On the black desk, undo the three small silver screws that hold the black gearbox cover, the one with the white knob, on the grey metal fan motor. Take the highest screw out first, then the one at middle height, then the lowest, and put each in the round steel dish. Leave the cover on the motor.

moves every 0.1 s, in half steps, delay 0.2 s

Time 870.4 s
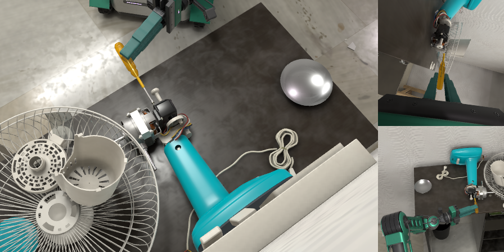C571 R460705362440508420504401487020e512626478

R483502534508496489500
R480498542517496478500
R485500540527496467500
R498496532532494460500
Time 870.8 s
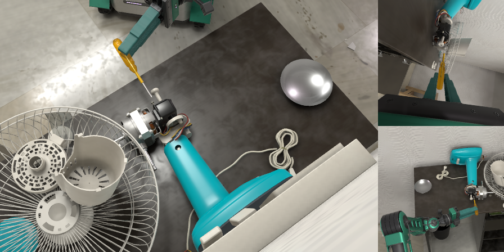C571 R458706367443515419498402483020e506616481

R511496522536494456500
R522494515537492452500
R527494510537492452500
R534496502534492454500
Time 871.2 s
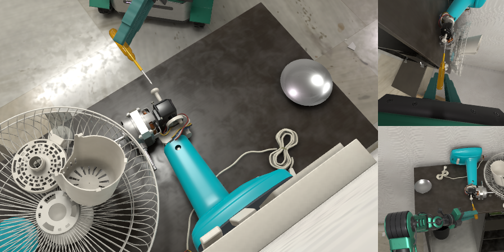C571 R458706372455548425472412461020e484590490

R545498494534490456500
R563504480529492462500
R579510468527494467500
R588516459524494471500
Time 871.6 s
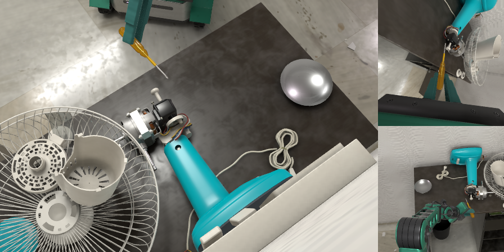C571 R464706372476573436452434442020e469582493

R591516453522494471500
R597518450520494470500
R599518451520494470500
R599520451520496470500
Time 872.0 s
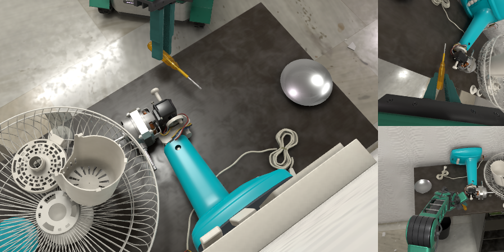C571 R483709364497587450443458430020e465587485

R597520452522496471500
R593522456520496472500
R584524459518496474500
R567526468513496479500
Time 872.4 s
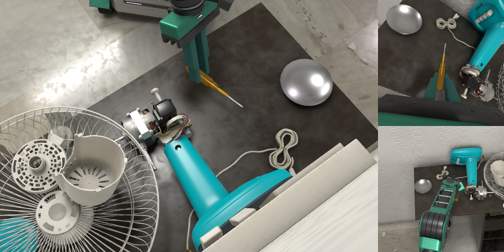C571 R504713354516592465439482423020e463600469

R543530477508498485500
R523530491503500492500
R508532497
R504520503
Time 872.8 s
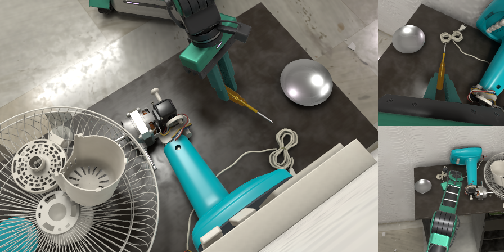C571 R518718347530592476440499420020e461616456

R500514502500500500516
hold
hold
hold
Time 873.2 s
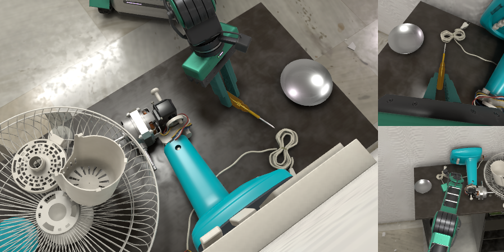C571 R519723346531592476440500420020e461619454

hold
R501498504
hold
hold
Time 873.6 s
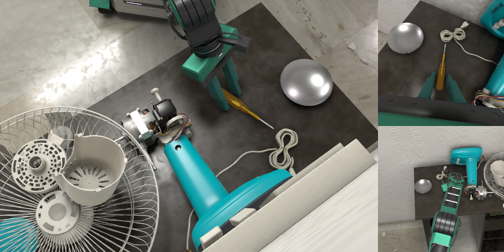C571 R519724346531592476440500420036e461619454

hold
R499484504
R497468504
R494444503
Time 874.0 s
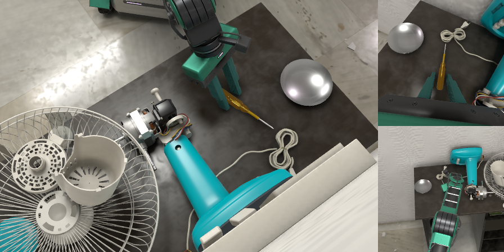C571 R519724346531592476440500420036e461619455

R487428504502502500477
R463426503506508501500
R437442500510514501500
R410454494514520502500
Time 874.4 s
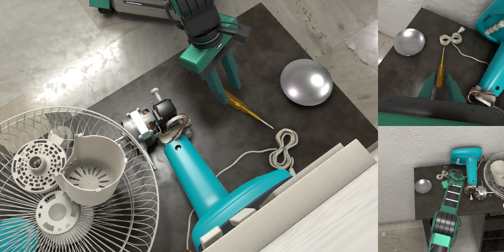C571 R517711346531592477439501421036e459613457

R392462492520524505500
R380468492522526505500
R382472494520526505500
R390476494520524505500
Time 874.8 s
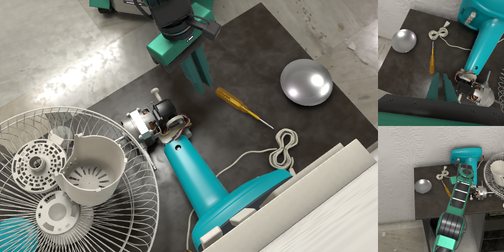C571 R497702344526595483427507432013e450614456

R410484494518520502500
R440504496512514502500
R468520500506508503500
R492534499
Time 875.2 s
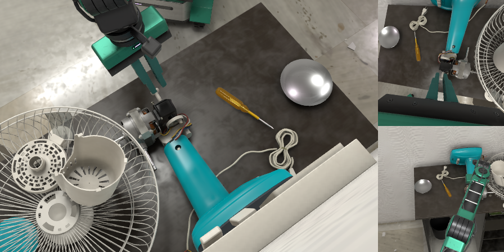C571 R477698342522597491418513445013e444619452

R502534498
R508530501500500500500
R506520503
hold
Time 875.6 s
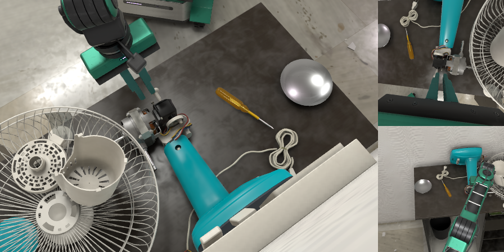C571 R473705341520598493415514448013e443624449

R501500504
hold
hold
R501498504
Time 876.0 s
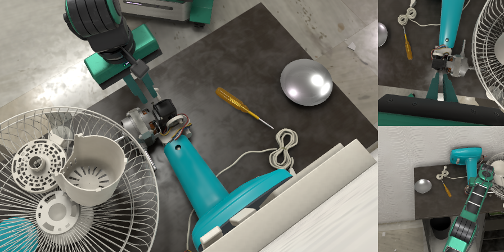C571 R474707340521598493415514449013e443624449

R502500502
R504504501
R506508499
R506508501
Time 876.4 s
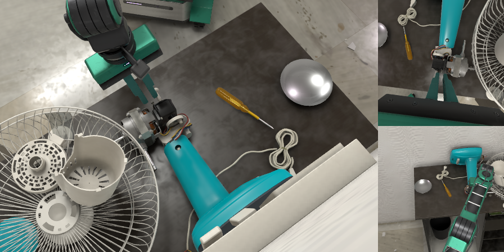C571 R474708340521598493415514449013e443625448

R504508501
R502504502
R501502504
R501498504
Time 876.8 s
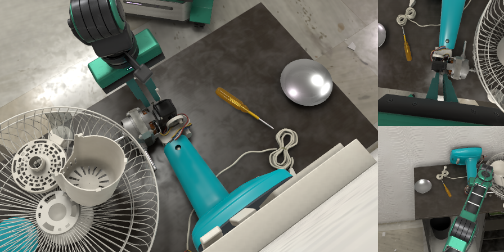C571 R475710339521598493415514449013e444627448

hold
R501498504500500500487
hold
hold
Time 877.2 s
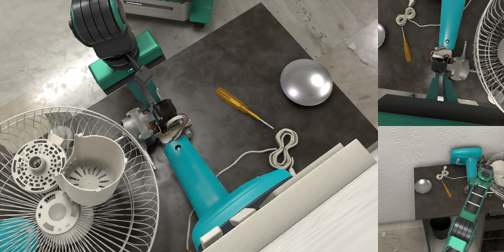C571 R475710339521598493415514449013e444628447

hold
hold
hold
hold
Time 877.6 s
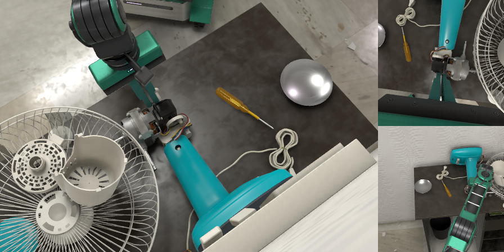C571 R475710339521598493415514449005e444628447

hold
R501500506500508502500
R501500504502516502500
R499498504502520502500
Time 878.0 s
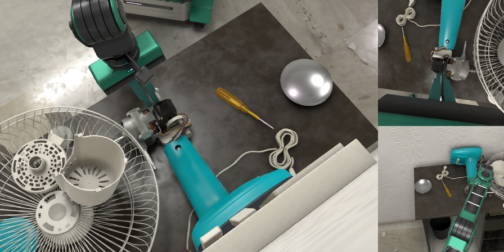C571 R475710339521598493415514449005e444628447

R499500504502522500500
R501500504502524502500
R499500504504524503500
R499500504502522502500
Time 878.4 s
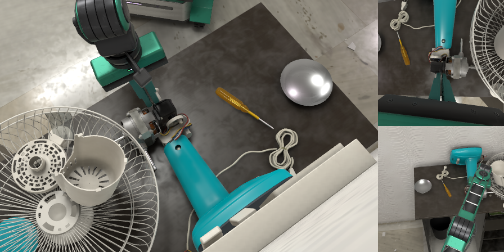C571 R475710339518598492408514462005e446626448

R499500504502520500500
R499500506502520502500
R497500506502516502500
R497500506500516502500
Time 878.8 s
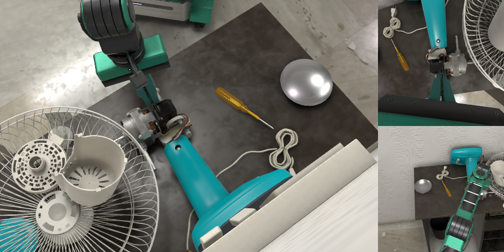C571 R476710339516598492404513477005e448626449

R497500504500514500500
R497500504502510500500
R497500506502504500500
R495500505498492500500
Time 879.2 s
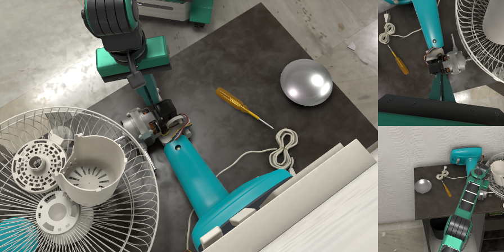C571 R476710339514599491402513485005e449625449

R495500505496480499500
R495500505496472497500
R495500507496468497500
R495500507496466497500
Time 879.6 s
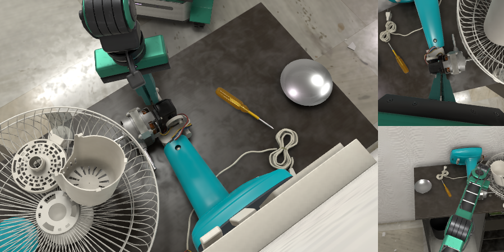C571 R475710340516598491404513477005e447625449

R497498508496468497500
R499498508496474497500
R499498508496480497500
R499498506498488500500
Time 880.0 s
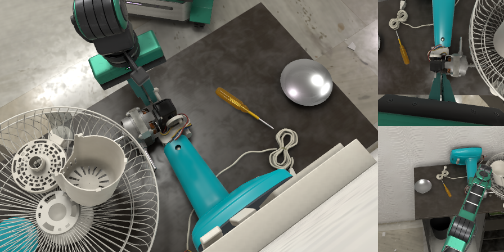C571 R474710340519598492411514457005e445625449

hold
hold
hold
R499492504
